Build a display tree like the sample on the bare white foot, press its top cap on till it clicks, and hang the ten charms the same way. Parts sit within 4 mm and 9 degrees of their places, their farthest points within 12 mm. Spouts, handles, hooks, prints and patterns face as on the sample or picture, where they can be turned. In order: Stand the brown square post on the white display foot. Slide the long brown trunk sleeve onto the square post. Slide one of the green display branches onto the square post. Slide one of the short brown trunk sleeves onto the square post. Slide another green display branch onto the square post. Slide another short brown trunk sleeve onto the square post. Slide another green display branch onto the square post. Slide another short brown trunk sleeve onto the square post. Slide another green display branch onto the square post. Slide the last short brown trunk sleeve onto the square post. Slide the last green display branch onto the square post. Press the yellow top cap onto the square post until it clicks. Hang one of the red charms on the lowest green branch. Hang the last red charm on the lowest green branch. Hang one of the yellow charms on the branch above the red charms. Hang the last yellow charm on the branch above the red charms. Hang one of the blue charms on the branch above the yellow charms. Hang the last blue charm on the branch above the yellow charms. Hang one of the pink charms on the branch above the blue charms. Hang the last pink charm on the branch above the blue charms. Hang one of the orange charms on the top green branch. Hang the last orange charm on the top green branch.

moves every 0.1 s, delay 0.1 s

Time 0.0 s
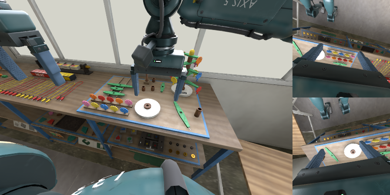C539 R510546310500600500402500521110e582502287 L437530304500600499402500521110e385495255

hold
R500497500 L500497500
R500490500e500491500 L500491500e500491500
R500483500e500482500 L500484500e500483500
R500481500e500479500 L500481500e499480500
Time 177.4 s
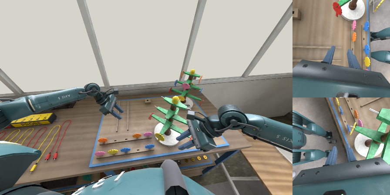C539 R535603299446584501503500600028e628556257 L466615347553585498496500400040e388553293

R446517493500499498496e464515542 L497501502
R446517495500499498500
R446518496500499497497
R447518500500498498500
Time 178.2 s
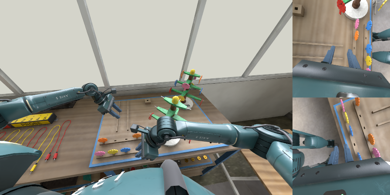C539 R490618297451587497497501600018e591570286 L463615348553585499499500400040e387553292

R451523516500495501500
R457521517500495502500
R464520515500496502500
R477519511500497501500
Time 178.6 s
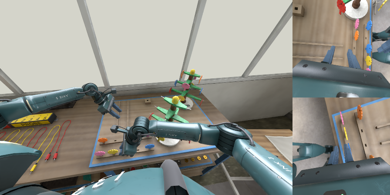C539 R469627302451587494490501599018e570575290 L463615348553585499499500400040e387553292

R489517506
R498510503
hold
hold
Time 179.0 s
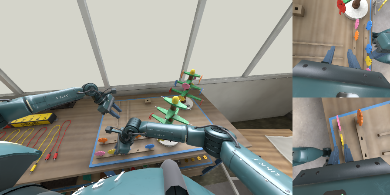C539 R463634305451587493487501599018e562578289 L463615348553585499499500400040e387553292

hold
hold
R499503503501501500500
R499507505
R499511504
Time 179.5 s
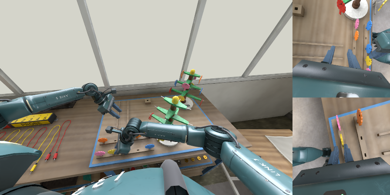C539 R463634306450587494488500599018e563578289 L463615348553585499499500400040e387553292

R500513502
R500512500
R500509500
R500505500
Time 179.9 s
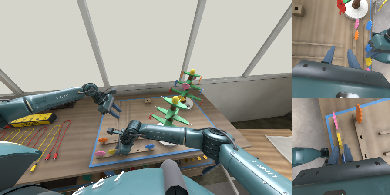C539 R463639307450587494488500599018e561580288 L463615348553585499499500400040e387553292

hold
hold
R500500500500500500482
hold
